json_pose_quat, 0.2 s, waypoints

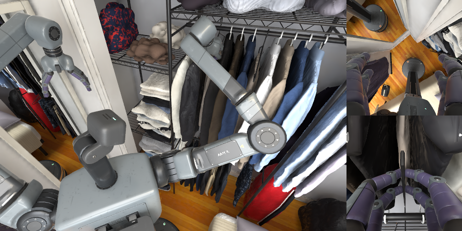R 469 -603 1722, 54 -55 -64, 71 70 0, 0, tips 22 -10 174, 22 9 174, -22 8 176, -22 -10 175. L 535 121 1651, 16 15 -98, 10 -99 -13, 151, tips 22 88 176, 22 -88 176, -22 -88 176, -22 88 176. Camera -255 -122 2080, 69 -25 -68, -35 -94 -2
{"right": {"position": [0.469, -0.603, 1.722], "rotation": [0.393, 0.348, 0.835, -0.166], "gripper": 0.000, "thumb": [0.022, -0.010, 0.174], "index": [0.022, 0.009, 0.174], "middle": [-0.022, 0.008, 0.176], "ring": [-0.022, -0.010, 0.175]}, "left": {"position": [0.535, 0.121, 1.651], "rotation": [0.070, -0.993, -0.043, -0.085], "gripper": 0.151, "thumb": [0.022, 0.088, 0.176], "index": [0.022, -0.088, 0.176], "middle": [-0.022, -0.088, 0.176], "ring": [-0.022, 0.088, 0.176]}}

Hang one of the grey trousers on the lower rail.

{"right": {"position": [0.471, -0.605, 1.727], "rotation": [0.402, 0.347, 0.830, -0.169], "thumb": [0.022, 0.010, 0.164], "index": [0.022, -0.021, 0.157], "middle": [-0.022, -0.023, 0.157], "ring": [-0.022, 0.023, 0.156]}, "left": {"position": [0.535, 0.122, 1.651]}}
